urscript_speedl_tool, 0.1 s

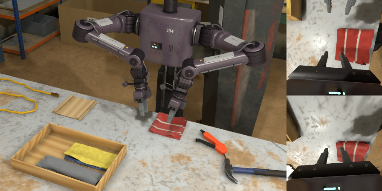R 39 1003 1467, 15 96 -24, 36 17 92, 40. L 168 1003 1416, -24 97 -9, 36 18 92, 40. Base. Camera 1114, 2 53 85, 100 -3 0

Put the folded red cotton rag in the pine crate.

speedl(in_tool([-0.002, 0.005, -0.002, 0.00, 0.00, 0.00]), a=5) # right
rq_move(163) # right
speedl(in_tool([-0.001, 0.004, -0.003, 0.00, 0.00, 0.00]), a=5) # left
rq_move(162) # left
set_base([-0.253, 0.074, 0.01])
